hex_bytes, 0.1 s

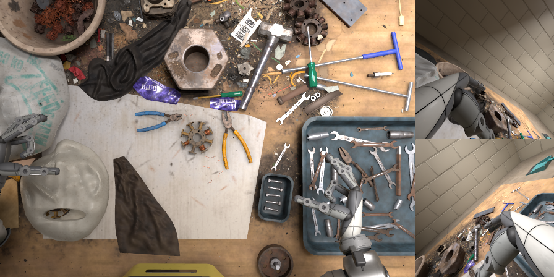R 254 804 -57, -73 39 57, 66 17 73, 104, tips 9 -10 133, 26 112 135, 7 113 135, -11 44 72. L -360 773 22, 94 25 25, 25 5 -97, 104, tips 9 10 133, 26 -112 135, 6 -113 135, -11 -43 72. Camera 1058, 0 100 5, 100 0 0

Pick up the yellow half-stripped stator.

83E7A990483274678F0008008008008008008008008008008008008007FF7A68B37B375F81A000800800800800800800800800800800800800
